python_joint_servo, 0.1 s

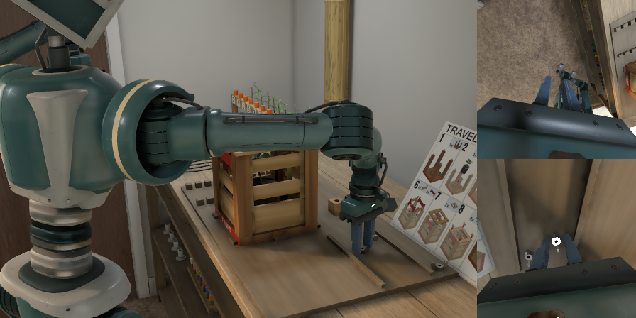R joints 92 61 -121 83 95 -62 125, 472 -416 34, 0 0 -100, -97 26 0, 29. L joints 127 85 -98 120 109 -113 56, 315 380 328, 0 -1 -100, 30 -96 0, 22. Torso joints 470. Base. Camera -556 -861 638, 75 58 -33, 60 -80 -4
right.servo_j([1.614, 1.057, -2.110, 1.446, 1.666, -1.077, 2.190])
right.gripper.move(0.029)
left.servo_j([2.224, 1.478, -1.715, 2.086, 1.897, -1.976, 0.974])
left.gripper.move(0.022)
torso.move(0.470)
base.move(0.000, 0.000, 0.000)

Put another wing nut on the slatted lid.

right.servo_j([1.592, 1.055, -2.106, 1.435, 1.669, -1.053, 2.182])
right.gripper.move(0.000)
